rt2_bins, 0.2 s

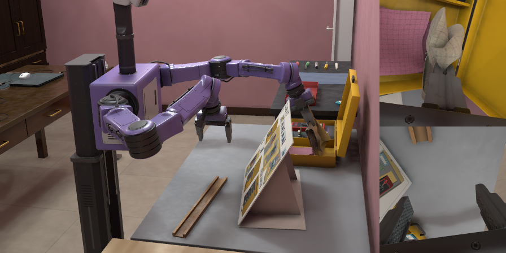R 382 -110 149, 3 37 -93, -100 9 0, 90. L 715 96 138, 43 -4 -90, 90 -8 43, 4. Base. Camera 622 -1750 756, -19 93 -32, 98 18 -4

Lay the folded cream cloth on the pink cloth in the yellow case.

0 128 128 128 128 128 128 11 113 129 109 129 125 128 254 128 128 128
